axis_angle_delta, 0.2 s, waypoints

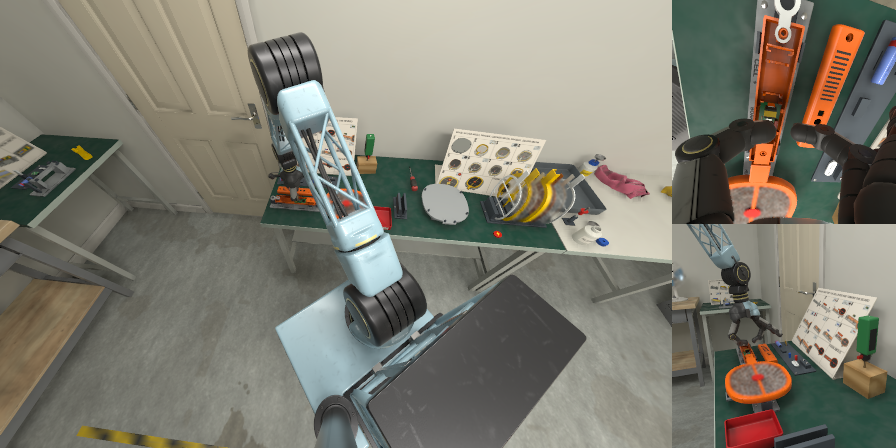R 751 -98 75, 8 -7 -99, 85 -51 10, 16, tips 0 -21 158, 30 124 158, 0 18 159, -30 124 157. Camera 0 164 912, 48 -32 -82, -55 -83 0

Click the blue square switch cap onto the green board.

position: 1.8 -2.9 -0.2; rotation: -0.03 0.13 0.99 16.6; gripper: 1.4; thumb: 0.0 0.1 -0.1; index: 0.0 0.2 0.0; middle: 0.0 -0.1 0.0; ring: 0.0 0.1 0.0
